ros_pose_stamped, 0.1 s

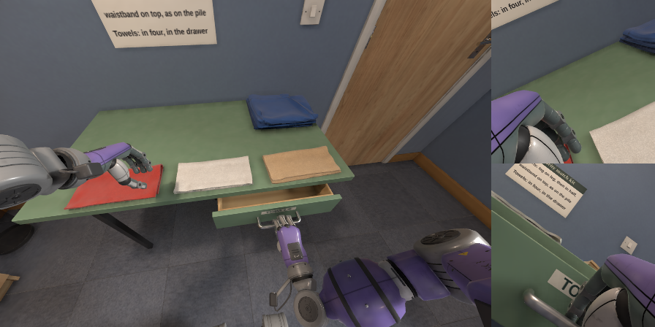R 370 -146 694, 74 0 -67, 67 0 74, 3, tips 15 39 124, 20 57 125, 4 57 126, -13 60 121. L 463 202 917, 9 -21 -97, -100 0 -9, 33, tips 15 -23 124, 21 -70 125, 4 -71 125, -13 -71 122. Base. Head -9 49. Camera 182 -12 1245, 65 -10 -75, -15 -99 0
right_pose: {position: {x: 0.3703, y: -0.1460, z: 0.6936}, orientation: {x: 0.646, y: 0.647, z: 0.285, w: 0.287}}
right_gripper: {position: 0.0028}
right_thumb: {thumb_x: 0.0151, thumb_y: 0.0393, thumb_z: 0.1238}
right_index: {index_x: 0.0202, index_y: 0.0571, index_z: 0.1248}
right_middle: {middle_x: 0.0043, middle_y: 0.0570, middle_z: 0.1257}
right_ring: {ring_x: -0.0128, ring_y: 0.0599, ring_z: 0.1209}
left_pose: {position: {x: 0.4634, y: 0.2019, z: 0.9175}, orientation: {x: 0.700, y: -0.704, z: 0.107, w: 0.045}}
left_gripper: {position: 0.0329}
left_thumb: {thumb_x: 0.0153, thumb_y: -0.0227, thumb_z: 0.1242}
left_index: {index_x: 0.0213, index_y: -0.0705, index_z: 0.1250}
left_middle: {middle_x: 0.0038, middle_y: -0.0708, middle_z: 0.1253}
left_ring: {ring_x: -0.0128, ring_y: -0.0709, ring_z: 0.1218}
base: {forward: 0.0000, left: 0.0000, turn_left: 0.000}
head: {pan: -0.152, tilt: 0.851}

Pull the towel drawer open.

right_pose: {position: {x: 0.3480, y: -0.1455, z: 0.6952}, orientation: {x: 0.647, y: 0.645, z: 0.287, w: 0.287}}
right_gripper: {position: 0.0000}
right_thumb: {thumb_x: 0.0181, thumb_y: 0.0647, thumb_z: 0.1121}
right_index: {index_x: 0.0201, index_y: 0.0437, index_z: 0.1195}
right_middle: {middle_x: 0.0047, middle_y: 0.0476, middle_z: 0.1209}
right_ring: {ring_x: -0.0124, ring_y: 0.0567, ring_z: 0.1198}
left_pose: {position: {x: 0.4630, y: 0.2019, z: 0.9178}, orientation: {x: 0.700, y: -0.704, z: 0.107, w: 0.045}}
left_gripper: {position: 0.0332}
left_thumb: {thumb_x: 0.0151, thumb_y: -0.0219, thumb_z: 0.1238}
left_index: {index_x: 0.0213, index_y: -0.0712, index_z: 0.1248}
left_ring: {ring_x: -0.0129, ring_y: -0.0706, ring_z: 0.1211}
base: {forward: 0.0000, left: -0.0003, turn_left: 0.000}
